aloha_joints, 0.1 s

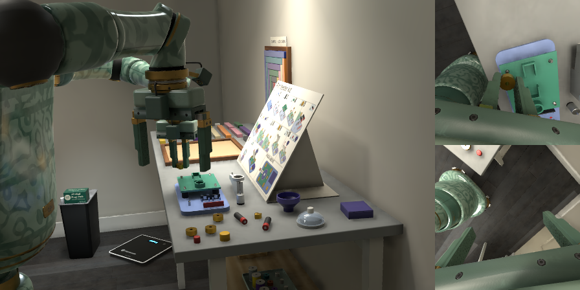R joints 112 43 -94 114 136 -110 43, 444 -173 216, 0 0 -100, 89 -46 0, 110. L joints 92 70 -97 121 109 -96 153, 407 322 80, 0 1 -100, 95 -32 0, 22. Torso joints 287. Base. Camera 532 -935 414, -2 97 -22, 100 0 -5
[1.606, 1.223, -1.690, 2.118, 1.904, -1.676, 2.663, 0.20, 1.958, 0.752, -1.648, 1.988, 2.371, -1.923, 0.753, 1.00, 0.287, 0.000, 0.000, 0.000]

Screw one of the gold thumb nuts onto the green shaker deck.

[1.577, 1.219, -1.694, 2.108, 1.868, -1.646, 2.647, 0.00, 1.958, 0.752, -1.648, 1.988, 2.371, -1.923, 0.753, 1.00, 0.287, 0.000, 0.000, 0.000]
